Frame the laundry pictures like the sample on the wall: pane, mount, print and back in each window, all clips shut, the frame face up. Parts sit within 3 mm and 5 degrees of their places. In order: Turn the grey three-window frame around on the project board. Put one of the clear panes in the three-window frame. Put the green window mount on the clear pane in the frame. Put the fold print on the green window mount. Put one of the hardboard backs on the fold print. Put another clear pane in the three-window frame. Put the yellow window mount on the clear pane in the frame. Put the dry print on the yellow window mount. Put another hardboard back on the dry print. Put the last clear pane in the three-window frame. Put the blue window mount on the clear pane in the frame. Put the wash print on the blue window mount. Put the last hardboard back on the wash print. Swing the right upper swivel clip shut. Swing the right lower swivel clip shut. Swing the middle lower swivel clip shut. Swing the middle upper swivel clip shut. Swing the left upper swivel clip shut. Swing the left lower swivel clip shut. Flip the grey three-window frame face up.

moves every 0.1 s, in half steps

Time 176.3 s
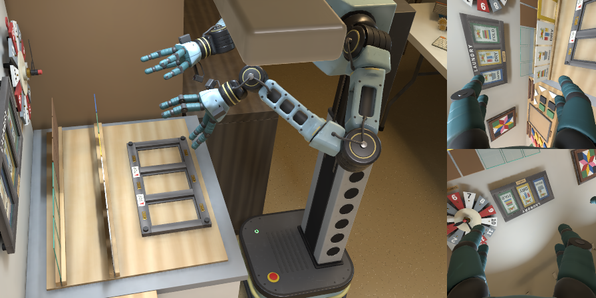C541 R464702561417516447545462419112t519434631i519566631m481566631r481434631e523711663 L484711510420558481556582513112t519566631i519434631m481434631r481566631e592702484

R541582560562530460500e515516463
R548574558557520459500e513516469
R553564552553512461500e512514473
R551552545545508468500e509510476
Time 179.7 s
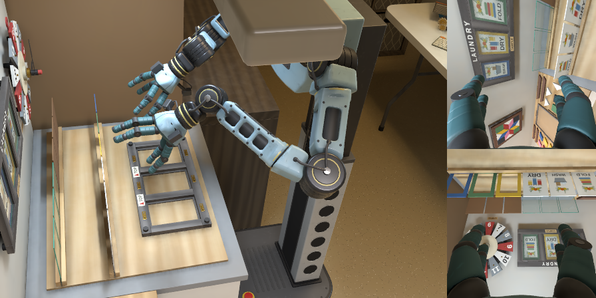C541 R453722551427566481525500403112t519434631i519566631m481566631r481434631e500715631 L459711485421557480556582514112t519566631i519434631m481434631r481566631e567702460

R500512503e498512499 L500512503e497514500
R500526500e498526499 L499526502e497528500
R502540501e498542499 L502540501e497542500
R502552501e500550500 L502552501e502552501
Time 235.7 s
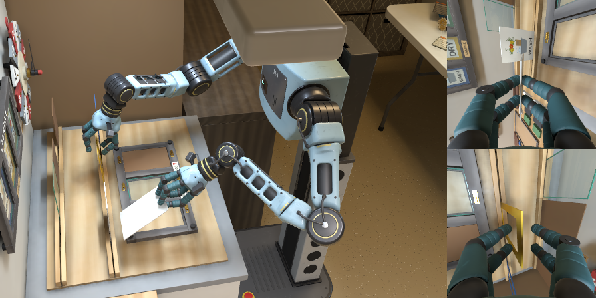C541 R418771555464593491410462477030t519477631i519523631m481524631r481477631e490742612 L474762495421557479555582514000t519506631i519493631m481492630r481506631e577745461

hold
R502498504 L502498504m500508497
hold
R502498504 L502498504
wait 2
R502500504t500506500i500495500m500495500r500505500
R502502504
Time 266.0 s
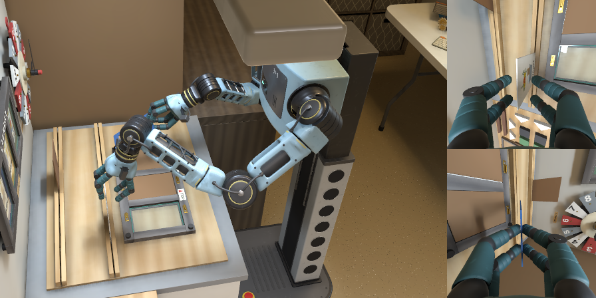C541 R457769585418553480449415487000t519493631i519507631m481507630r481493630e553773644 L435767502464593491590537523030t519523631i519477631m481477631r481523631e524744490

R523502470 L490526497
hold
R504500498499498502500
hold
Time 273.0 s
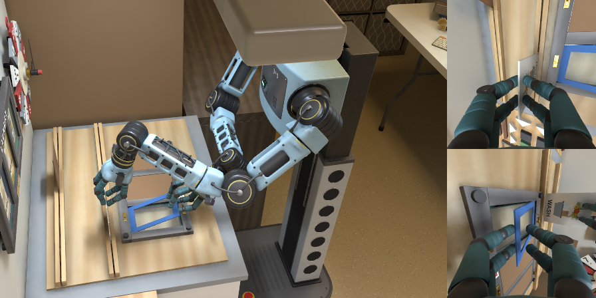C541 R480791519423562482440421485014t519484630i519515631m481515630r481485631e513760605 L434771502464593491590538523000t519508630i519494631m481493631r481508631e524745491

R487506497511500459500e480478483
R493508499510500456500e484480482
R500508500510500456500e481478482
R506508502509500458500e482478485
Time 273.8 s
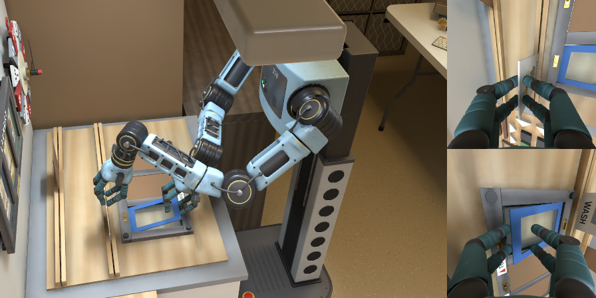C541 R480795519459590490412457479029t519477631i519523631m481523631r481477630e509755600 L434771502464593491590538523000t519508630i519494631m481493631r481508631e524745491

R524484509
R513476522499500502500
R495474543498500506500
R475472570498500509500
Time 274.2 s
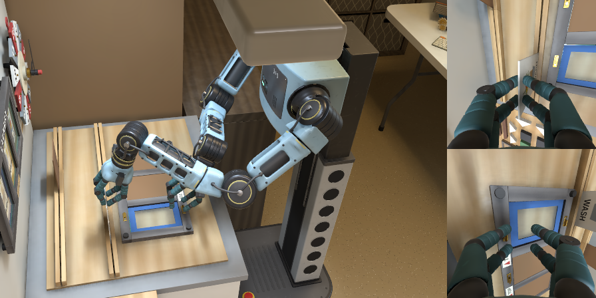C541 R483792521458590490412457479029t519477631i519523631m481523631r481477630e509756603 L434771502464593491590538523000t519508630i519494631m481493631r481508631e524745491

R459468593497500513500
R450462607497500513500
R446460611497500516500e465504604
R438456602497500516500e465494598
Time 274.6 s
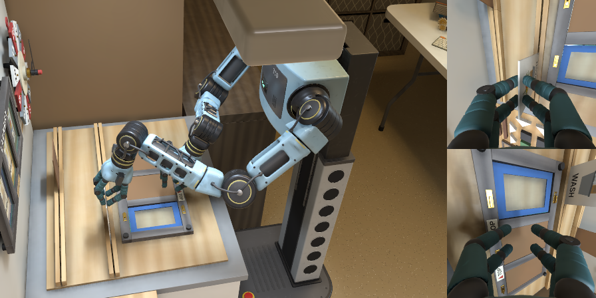C541 R476787536452587488415451479029t519477631i519523631m481523631r481477630e504759619 L434771502464593491590538523000t519508630i519494631m481493631r481508631e524745491

R427450590497500516500
R413444570498500514500
R401442550498500514500
R393440531497500513500 L503492503
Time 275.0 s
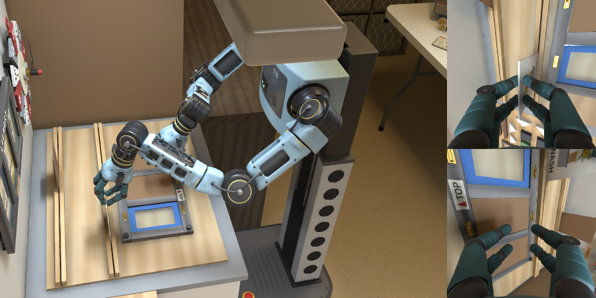C541 R461777551444582486421442480029t519477631i519523631m481523631r481477630e498756632 L434771502464593491590538523000t519508630i519494631m481493631r481508631e524745491

R391438518497500513500 L507480504
R390438513498500512500 L522468508499500504500
R390436510498500512500e461456496 L542458512497500510500
R389440509498500512500e469462490 L571466518495500519500
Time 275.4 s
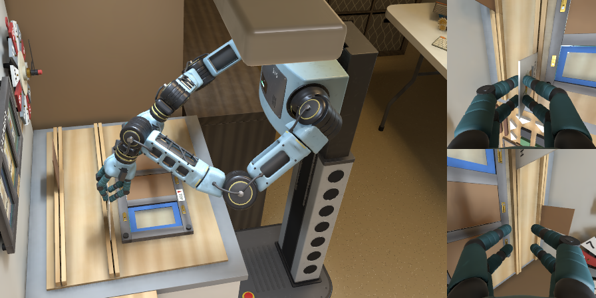C541 R441766554439578485425437481029t519477631i519523631m481523631r481477630e492750633 L436767503462592490589540523000t519508630i519494631m481494631r481508631e526746490

R388444506495500512500 L597480524493500528500
R386460499495500512500 L616496529490500534500
R384476492495500512500 L624506533489500538500
R385498485497500510500 L620516535489500538500e629546462
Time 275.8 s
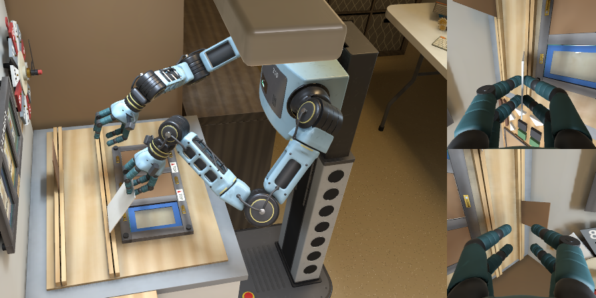C541 R421759555435574483428433482029t519477631i519523631m481523631r481477630e488744629 L454764507445582486580557520000t519508630i519495630m481494630r481508631e543756483

R387516479498500509500 L608528536489500538500i500510496m500510495e629532464
R391528474498500509500 L594538537491502539500
R394534471498500509500 L583550538491502539500
R398538472 L574554536492502538500
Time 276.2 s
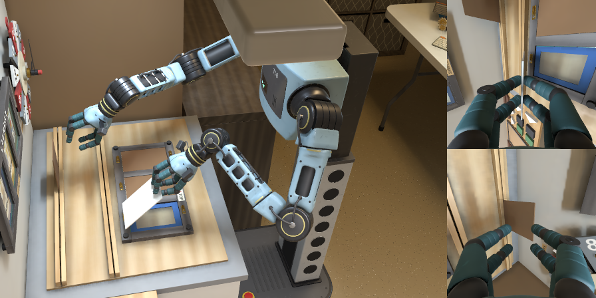C541 R404762551432571483431430483029t519477631i519523631m481523631r481477630e485737620 L468769512429568482566573517000t519509630i519495630m481494630r481508631e565761477

R407540474496500507500 L567554535490502536500
R430540481498498506500 L557546532491502532500
R459540489 L543536526492502525500
R486532498 L530522517496502515500
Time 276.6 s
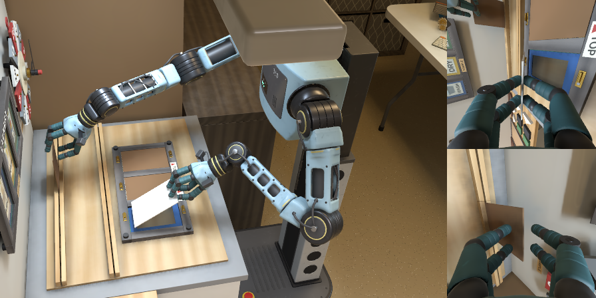C541 R387769547430569482433428483029t519477631i519523631m481523631r481477630e485728607 L480778518416550479548587512000t519509630i519495630m481494630r481508631e581761477

R499520502500500503500
hold
L502500501499500502500
hold
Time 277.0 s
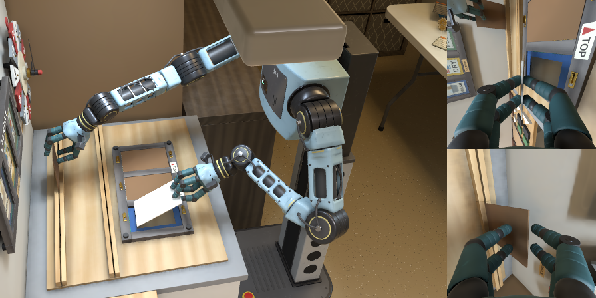C541 R387772547429568482434427483029t519477631i519523631m481523631r481477630e486728605 L482779518414547479546588511000t519509630i519495630m481494630r481508631e584760477

hold
hold
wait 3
R503498505
hold
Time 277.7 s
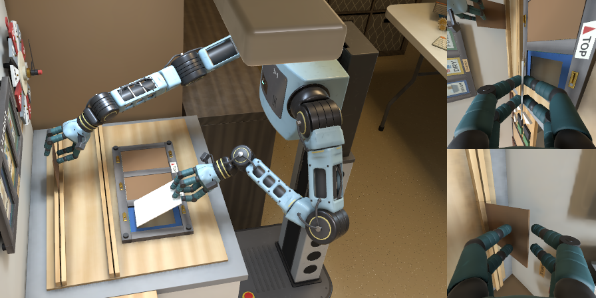C541 R387772547429568482434427483029t519477631i519523631m481523631r481477630e486728605 L482780518414547479546588511000t519509630i519495630m481494630r481508631e584760477

hold
R503498503
hold
Rt500505500i500496500m500495500r500504500 L500502503
R503500503 L500512503497498500500
R503502503t500505500i500496500m500495500 L499526504496498499500
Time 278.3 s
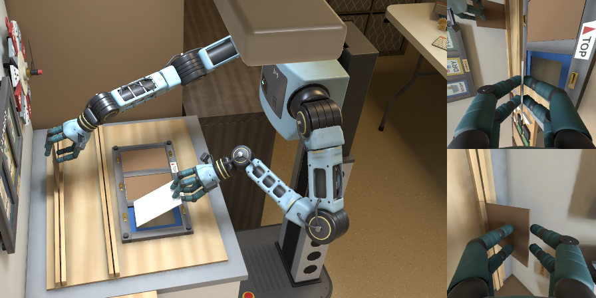C541 R387772547429568482434427483024t519480631i519520631m481520631r481479630e485729605 L481780518414547479545588510000t519509630i519495630m481494630r481508631e584761477

Rt500505500i500496500m500495500r500503500 L500534503
Rt500505500i500496500m500495500r500503500 L502536504
Rt500505500i500496501m500495500r500503501 L502530504500502497500i500509496r500487494
Rt500505500i500496501m500495500r500503501 L499522504501502496500
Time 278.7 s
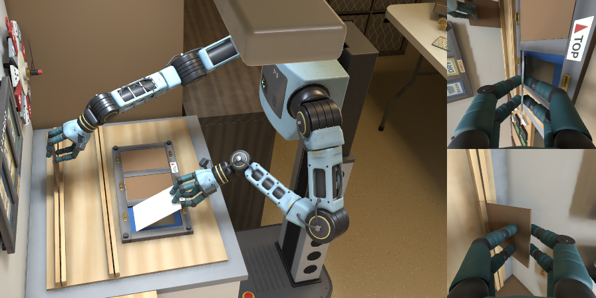C541 R387773547429568482434427483014t519486631i519516631m481515631r481483631e486729605 L481786519415547478546588509000t519509630i519495630m481495630r481508631e584762479

Rt500505500i500495500m500495500r500504500 L498514506504502495500
Rt500499500i500494500m500500499r500505500 L496510505505502494500
Rt500499499i500499499m500500499r500505500 L496510502506502492500e486496491
Rr500502500 L493510499506502492500
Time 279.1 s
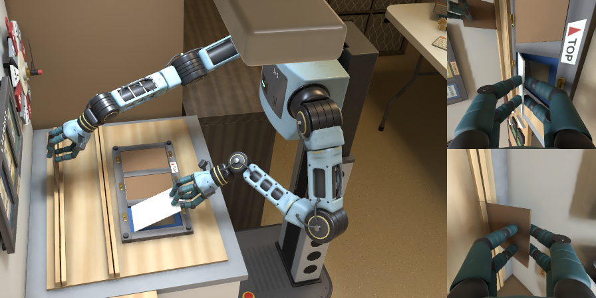C541 R387772547429568482434427483011t519486631i519513632m481514631r481486631e486728605 L481789519416550480549586511000t519509630i519495630m481495630r481508631e583762479

Rt500506498i500494497m500493498r500504498 L490510497506502490500
Rt500509498i500488496m500488496r500509496 L487506497505502491500m500508496
Rt500511496i500485494m500485494r500513494 L491504498504502493500
Rt500510497r500512495
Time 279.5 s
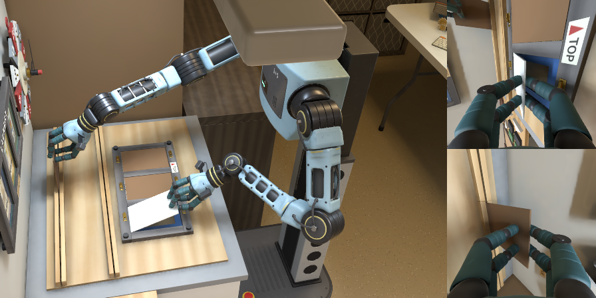C541 R387772547429569482434427483007t519488631i519512631m481512631r481488630e486728605 L479790519419555482554583513000t519509630i519495630m481495630r481508631e581761478

Rm500487495
Rr500510496
Rt500510496
L500498503498498499500t500495498i500506498m500506498r500490496
Lt500498499i500502499m500502499r500497499
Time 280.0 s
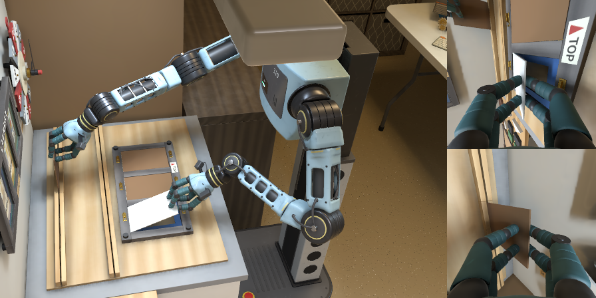C541 R387772547430569482433428483006t519488631i519511631m481511631r481489630e486728605 L479790518419556482554583513000t519509631i519495630m481495630r481509631e581761478

L500500503498498496500t500501500i500499500m500499500r500501500
L502502501501500493500t500503500i500496500m500496500r500503500
R502496501 L500502500503500487500t500505500i500493500m500494500r500505500
R502484501 L494500498505500478500t500515500i500482500m500484501r500514499
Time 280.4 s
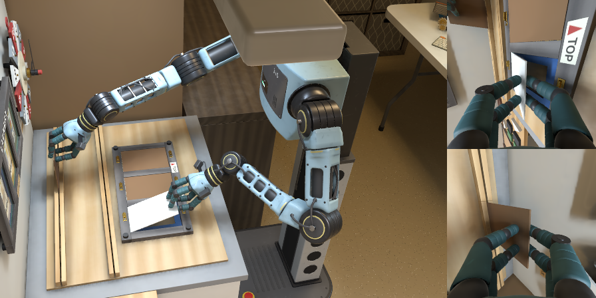C541 R387772547430569482433428483006t519488631i519511631m481511631r481489630e486728605 L479791519421559482557581514005t519512631i519491630m481491630r481512631e579762478

R506472502 L490500497507500470500t500511500i500485500r500512499
R512468505498500499500 L490502499509500461500i500490501r500508500
R525472508499500494500 L492506501510500456500
R550476515502502488500 L497508503510500456500
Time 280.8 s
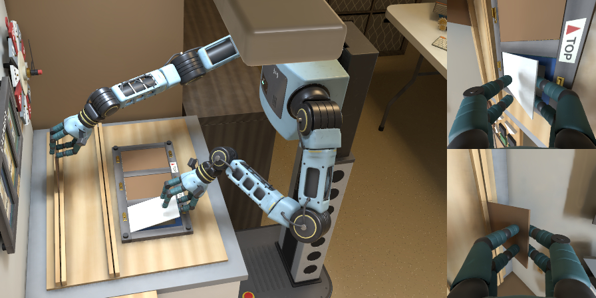C541 R389768547431570482432429483004t519489631i519510630m481509630r481489630e485729608 L477792518435575485573567517030t519523631i519477631m481478631r481523631e572763480

R577480523503502490500i500490496m500490496e497544566 L503510503510500456500
R604488532m500493497 L510512503509500461500
R622496535500500500500i500494498 L515512504509500468500
R633502538498500506500i500492497r500507497 L518508507505500478500
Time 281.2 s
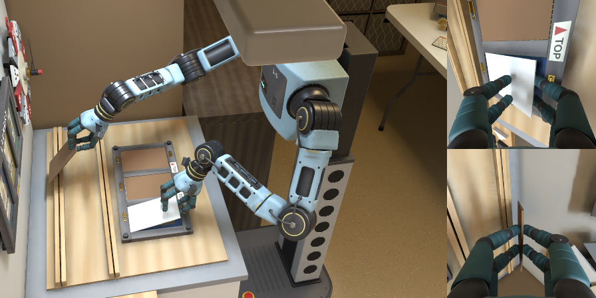C541 R404766551434573483429432482000t519493630i519507629m481506629r481491629e486739621 L478794518455589489586547520030t519523631i519477631m481477631r481523631e565764482

R635506538498500509500 L520502507
R637508536497500510500 L523490506
R637508536498500512500e541548573 L522480502500498500500
R637508536498500512500 L513474485504490501500
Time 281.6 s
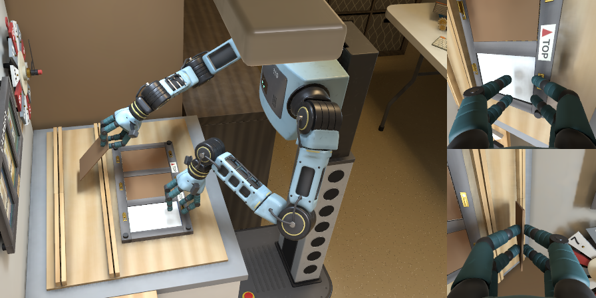C541 R427766557429568482434427484000t519493630i519507630m481506629r481491629e493750636 L482793519459591490588542521030t519523631i519477631m481477631r481523631e565764482

R635510535498500512500 L501474467509482502500
R635510529497500510500 L494470448513472503500
R631512515497500510500 L489468436515464504500
R616516477497502513500e533530486 L487464429516460506500
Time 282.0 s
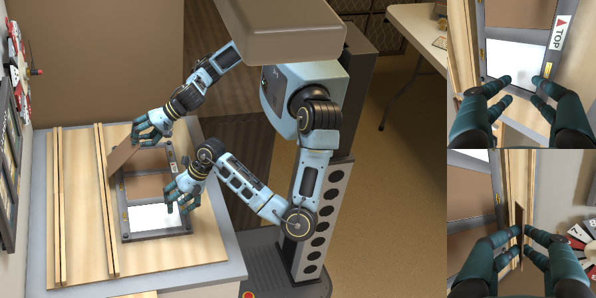C541 R450768562425563480439422484000t519493630i519507630m481506629r481491629e501756645 L481789512459591491584541536030t519523631i519477631m481477631r481523631e567763480

R599520434497502513500e523528441 L485462428517460504500
R582524399497502513500e519526406 L485462425517460504500
R572524386497502513500e523522391 L485462425517460504500
R566524383497502513500e526514388 L486462426515460504500
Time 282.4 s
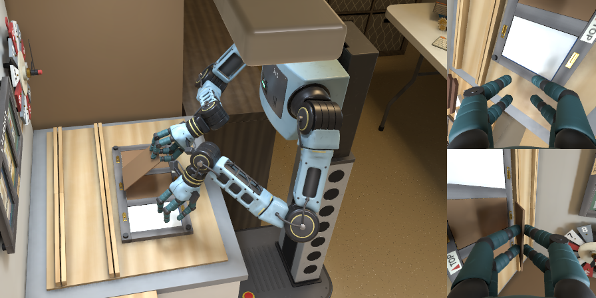C541 R464772548420556481445417487000t519493630i519507630m481506629r481491629e504761632 L478782499459591491571538559030t519523631i519477631m481477631r481523631e567762479

R566522383495500512500e530506389 L488462430515460504500
R564522386495500512500e535500393 L489464436517460504500
R560520394495500512500e537496400 L488468443517460504500
R549518413497498510500 L485474456517460504500
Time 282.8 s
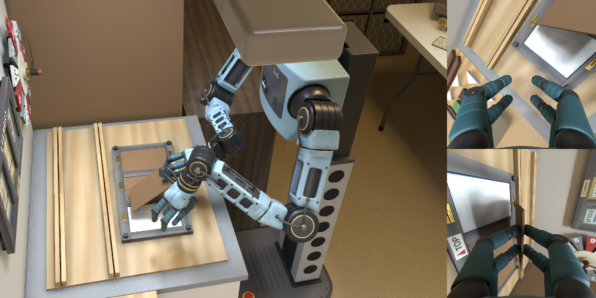C541 R474776528415550481452413489000t519493630i519508630m481506629r481491629e510762613 L476776487460591491554532578030t519523631i519477631m481477631r481523631e564762479

R536512439498498506500 L486480470515460504500
R520506467 L485486490515460504500
L486494504515460504500e481506520
L486498514517460504500
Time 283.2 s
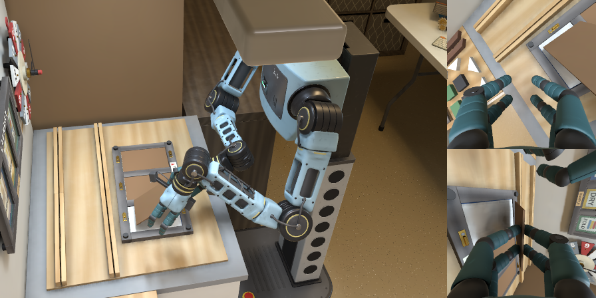C541 R479777519414547480454412489000t519493630i519508630m481506629r481491629e513761605 L473774484460591490533524591030t519523631i519477631m481477631r481523631e560763482

R503500503 L487500515517460504500
L487500518517460504500
Rt500507497r500506498 L487500518517460504500
L486500520516460506500
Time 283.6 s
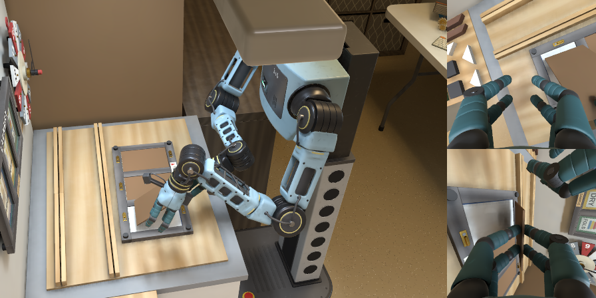C541 R479778519414547480454412489000t519493630i519508630m481506629r481491629e513761605 L471774486461591490513516598030t519523631i519477631m481477631r481523631e557765487

R500498503499500502500 L486500520516460506500
L489500519516462506500
L490500518516464503500
L491500514513472503500
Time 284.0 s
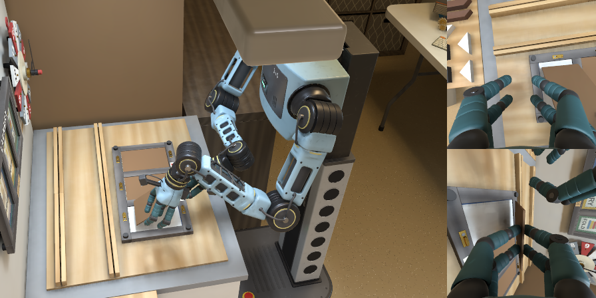C541 R479778519414547480455412489000t519493629i519508630m481506629r481491630e513761605 L468774489460591491486504599030t519523631i519477631m481477631r481523631e554766493

L494500510509480502500
L496500507
L501500506502494501500
hold
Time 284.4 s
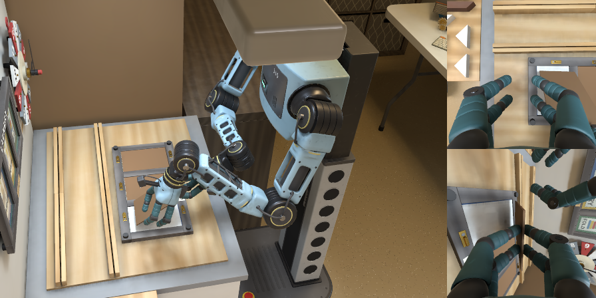C541 R479778519414547480455412489000t519493629i519508630m481506629r481491630e513761605 L467775490460591491477500597030t519523631i519477631m481477631r481523631e553767496

hold
L502498501
hold
hold
R500500503
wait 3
R503512500507500501500
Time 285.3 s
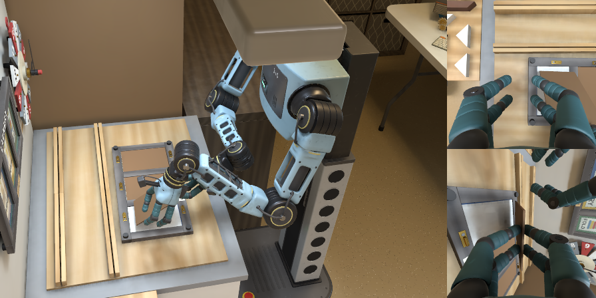C541 R479778519414547480455412489000t519493629i519508630m481506629r481491630e513761605 L467775490460591490477500597030t519523631i519477631m481477631r481523631e553767496

R501526498513500503500e495492488
R503536500e496494489
R502536501
R503528500501498498500
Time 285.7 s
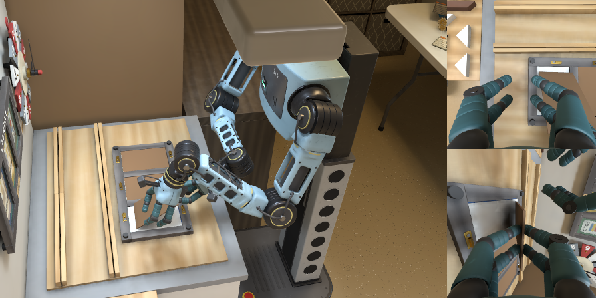C541 R479783519413547482456412484000t519493629i519508630m481506629r481491630e513760604 L467775490460591490477500597030t519523631i519477631m481477631r481523631e553767496

R504520498501498496500
R506518499499496494500
R506522499498496493500
R503520503498498490500
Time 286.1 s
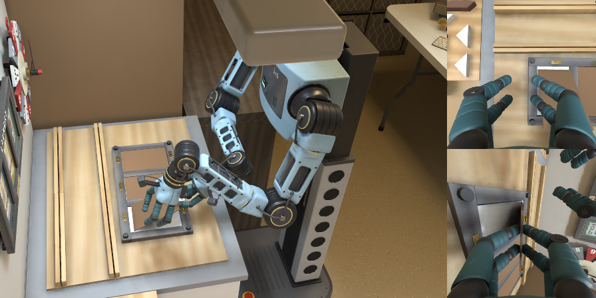C541 R479787518415549481454413483000t519493630i519507630m481506629r481491630e514761604 L467775490460591490477500597030t519523631i519477631m481477631r481523631e553767496

R497516503497498487500
R492510501497500487500
R487508500499500489500
R490504499501500493500
